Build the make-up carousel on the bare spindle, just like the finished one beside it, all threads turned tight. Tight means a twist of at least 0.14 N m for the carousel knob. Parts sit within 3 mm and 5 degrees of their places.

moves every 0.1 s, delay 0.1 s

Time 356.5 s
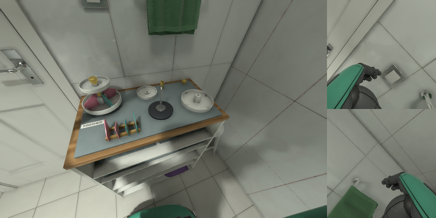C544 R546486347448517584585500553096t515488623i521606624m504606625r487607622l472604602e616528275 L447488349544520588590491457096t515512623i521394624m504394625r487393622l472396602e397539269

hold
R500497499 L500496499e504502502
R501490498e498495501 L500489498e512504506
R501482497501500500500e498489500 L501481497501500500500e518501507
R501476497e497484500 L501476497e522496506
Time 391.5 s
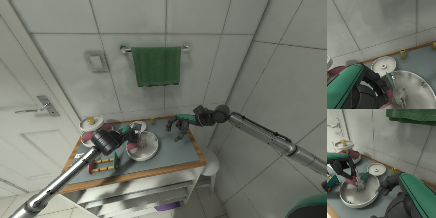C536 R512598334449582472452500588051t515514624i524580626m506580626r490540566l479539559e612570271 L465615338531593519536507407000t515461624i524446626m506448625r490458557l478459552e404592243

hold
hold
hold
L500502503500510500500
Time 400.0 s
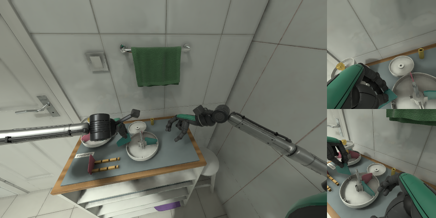C536 R512598334449582472452500588051t515514624i524580626m506580626r490540566l479539559e612570271 L458601337518598511534505406000t515460625i524445625m506446626r490459558l478458552e387535264

L522504509501516499500e505501507
L516504504
hold
hold
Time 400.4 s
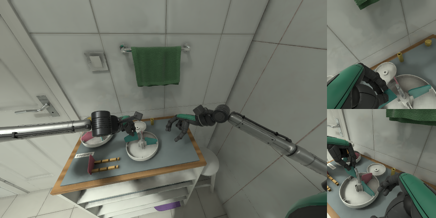C536 R512598334449582472452500588051t515514624i524580626m506580626r490540566l479539559e612570271 L464602339520598509520506402000t515460625i524445625m506446626r490459558l478458552e389535266

L499500500
L500500500499501500500
L500502501496505502500
L501503502494508502500
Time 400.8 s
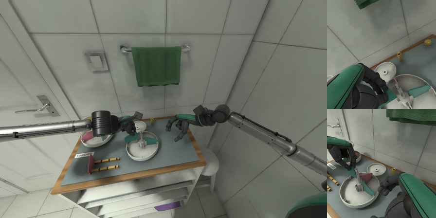C536 R512598334449582472452500588051t515514624i524580626m506580626r490540566l479539559e612570271 L464602340519598507517504402000t515460625i524445625m506446626r490459558l478458552e389535266

L501503502495506502500
L500502500t500492497i499504499r500499499
L499502499
L500503499
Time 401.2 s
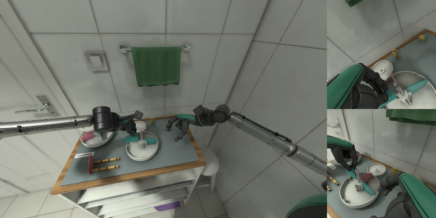C536 R512598334449582472452500588051t515514624i524580626m506580626r490540566l479539559e612570271 L464603340518598502512499401000t515460625i523445625m506446626r490458557l478458552e390534267

L500506500
L500508501
L501509500
L501509500
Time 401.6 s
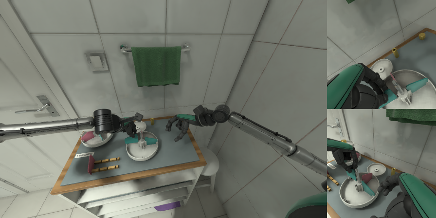C536 R512598334449582472452500588051t515514624i524580626m506580626r490540566l479539559e612570271 L464606340518598502512499401000t515460625i523445625m506446626r490458557l478458552e390536267

hold
hold
hold
L501501500
L502503500
